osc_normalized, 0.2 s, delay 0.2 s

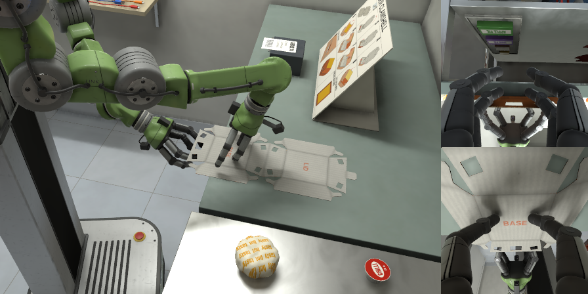R 457 -37 873, -32 10 -94, -31 -95 0, 41, tips 19 -29 147, 18 28 147, -18 79 141, -18 -80 141. L 359 -6 821, 82 -27 -50, 31 95 0, 34, tips 18 25 147, 18 -25 147, -18 -25 147, -18 25 147. Base. Camera 342 -836 1616, 8 73 -68, 100 -8 3

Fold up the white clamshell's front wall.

[0.000, 0.002, 0.000, 0.000, 0.000, 0.000, 0.32, 0.000, 0.000, 0.000, 0.000, 0.000, 0.000, 0.000, 0.020, -0.008, 0.000, -0.020, -0.008, 0.042, -0.010, 0.124, 0.039, 0.129, -0.001, 0.46, 0.000, 0.000, 0.000, 0.000, 0.000, 0.000, 0.000, 0.000, 0.000, 0.000, 0.000, 0.000, 0.000, 0.000, 0.000]
